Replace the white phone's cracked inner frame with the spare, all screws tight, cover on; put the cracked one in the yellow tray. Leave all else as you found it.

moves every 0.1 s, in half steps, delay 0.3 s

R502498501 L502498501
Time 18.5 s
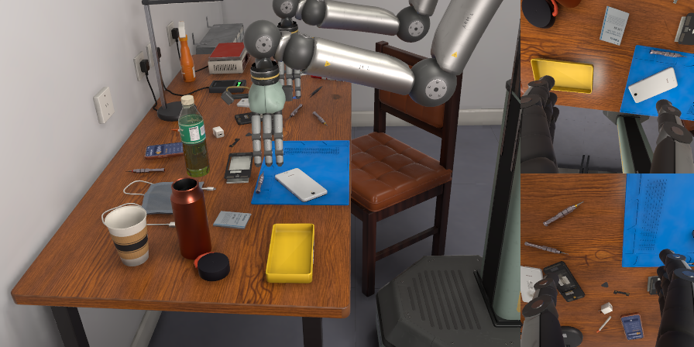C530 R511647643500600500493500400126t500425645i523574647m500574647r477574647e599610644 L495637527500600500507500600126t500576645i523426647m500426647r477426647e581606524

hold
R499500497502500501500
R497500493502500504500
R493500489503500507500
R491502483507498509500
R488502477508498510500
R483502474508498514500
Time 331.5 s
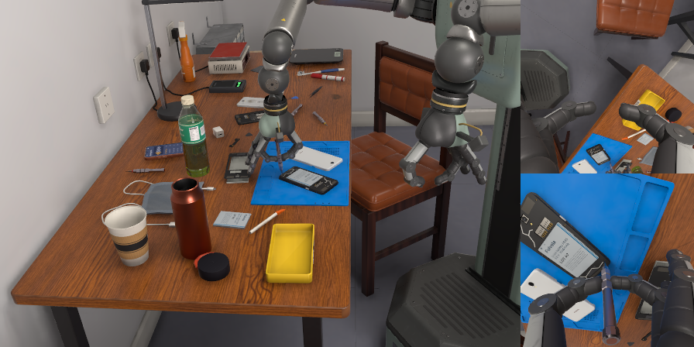C530 R499673574498600504407500464005t500487629i523581644m500510631r477581644e523575636 L568635470484598493409482461026t500523629i523398629m500479631r477398629e645553444

R504502500500380500500
R504502500498380499500e505478499
R504502500498380499500
R506502501500378500500
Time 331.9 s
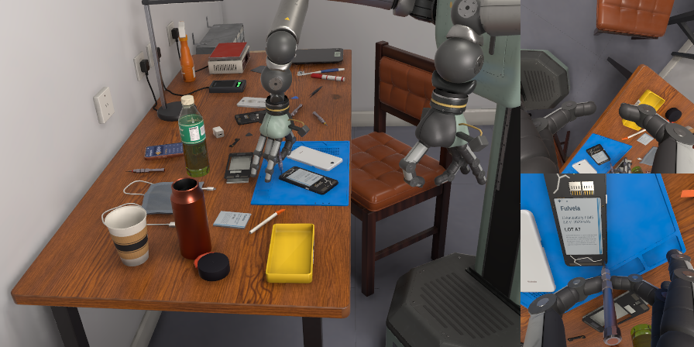C530 R499673574496600502469500405005t500487629i523581644m500510631r477581644e524570636 L568635470484598493409482461026t500523629i523398629m500479631r477398629e645553444

R506502501500378500500e507476497
R505502503500380500500
R507502504500382500500
R506502506498384499500
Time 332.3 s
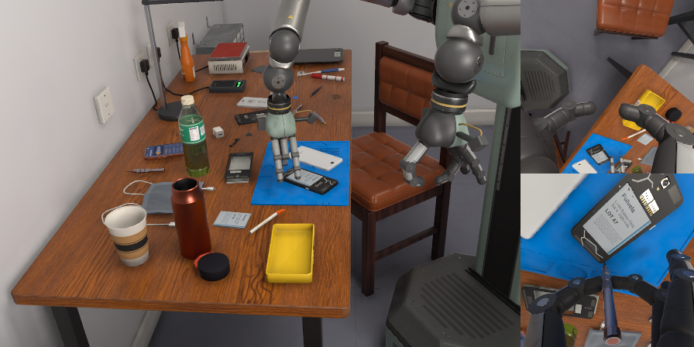C530 R500673573496600498545500411005t500487629i523581644m500510631r477581644e525565636 L568635470484598493409482461026t500523629i523398629m500479631r477398629e645553444

R503502507498384499500e501496498
R503502507500384500500e499502497
R503502507500384500500e498504499
R501502505500388500500e498508496
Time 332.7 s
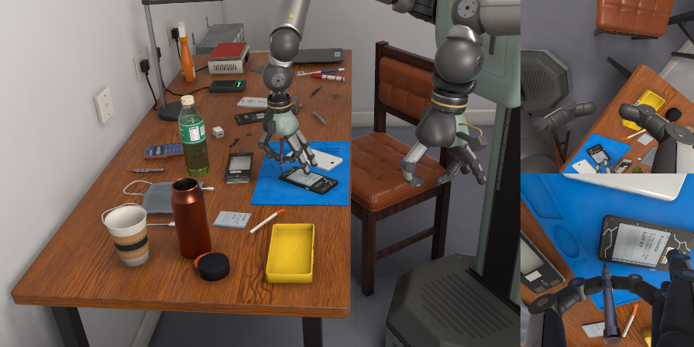C530 R501673574499600496597500476005t500487629i523581644m500510631r477581644e526562636 L568635470484598493409482461026t500523629i523398629m500479631r477398629e645553444

R501502505500386500500
R501502505500386500500e498506492
R500502504500386500500e495510492
R499502506501386498500e495512492
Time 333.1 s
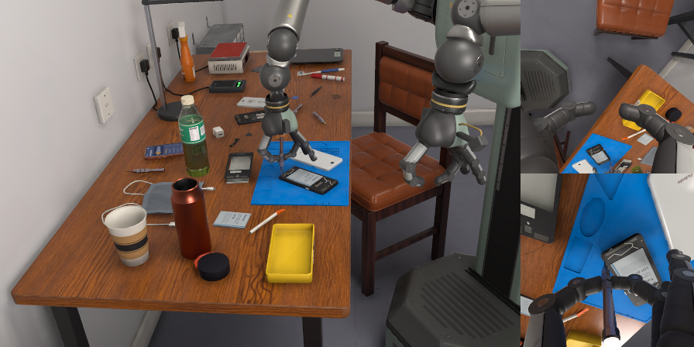C530 R501673575502600497582500557005t500487629i523581644m500510631r477581644e526561636 L568635470484598493409483461026t500523629i523398629m500479631r477398629e645553444

R500502504501386498500e494514490
R498502503498386499500e495516492
R498502503498386499500e494518494
R498502503500384500500e493520491
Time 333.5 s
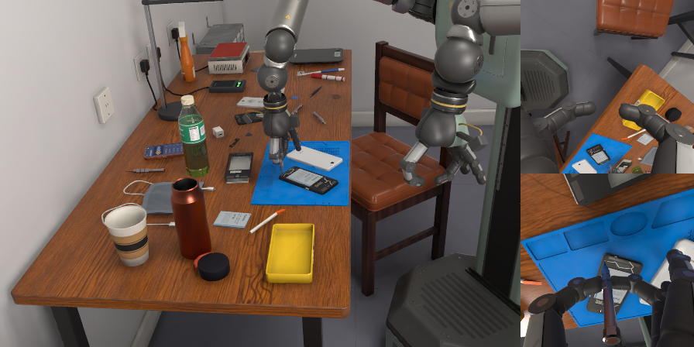C530 R500673575504600500500500600005t500487629i523581644m500510631r477581644e525563635 L568635470484598493409482461026t500523629i523398629m500479631r477398629e645553444

R497502501500382500500e497510486
R498502499500382500500
R500502500500404500500
R501502503500448500500
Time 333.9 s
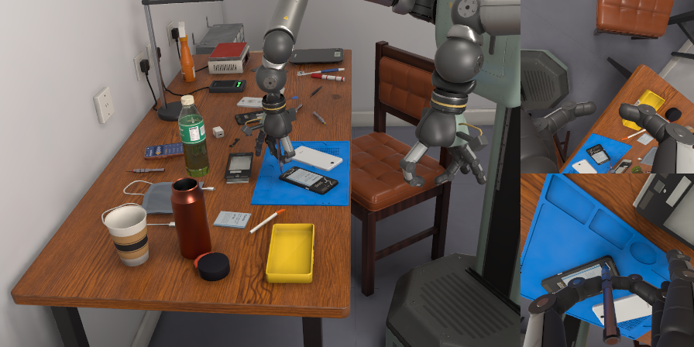C530 R499673575503600502431500573005t500487629i523581644m500510631r477581644e525566634 L568635470484598493409482461026t500523629i523398629m500479631r477398629e645553444

hold
hold
R502494501
R502486501500510500500
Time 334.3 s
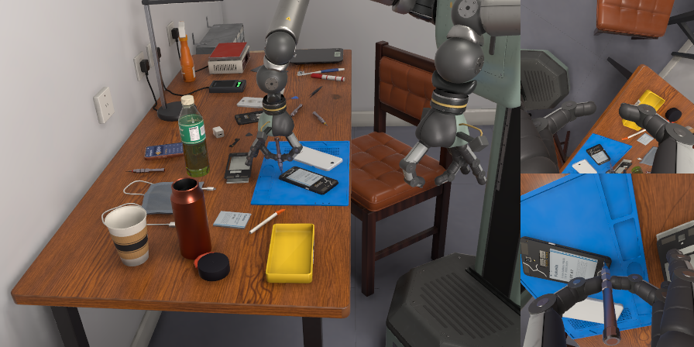C530 R499673575501600504406500535005t500487629i523581644m500510631r477581644e525563632 L568635470484598493409482461026t500523629i523398629m500479631r477398629e645553444

R502486501500550500500
R504494505500594500500
R504500505500614500500
R505498503502618501500
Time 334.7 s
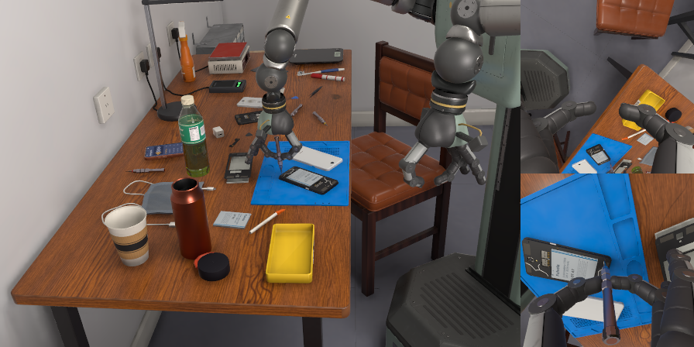C530 R499672575502600503413500550005t500487629i523581644m500510631r477581644e525563633 L568635470484598493409483461026t500523629i523398629m500479631r477398629e645553444

R506498501502620501500
R507498500500620500500e495524516
R504498500500618500500
R504500500500618500500
